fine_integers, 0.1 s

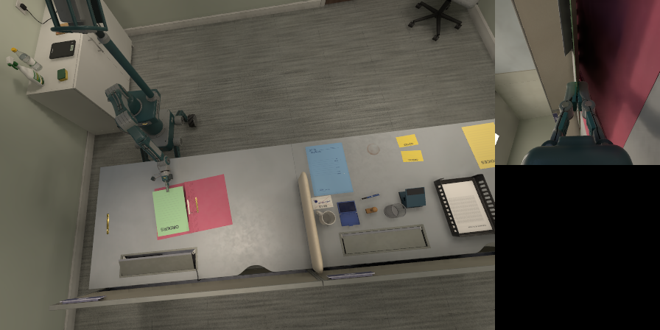R 657 307 798, 98 14 -16, -16 -3 -99, 0. Base. Camera 980 962 2302, -30 -7 -95, 4 100 -9
65679,30733,79817,-14030,12048,-10329,0,0,0,0

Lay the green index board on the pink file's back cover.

65693,30786,79603,-14015,12062,-10338,8,-6,-11,2
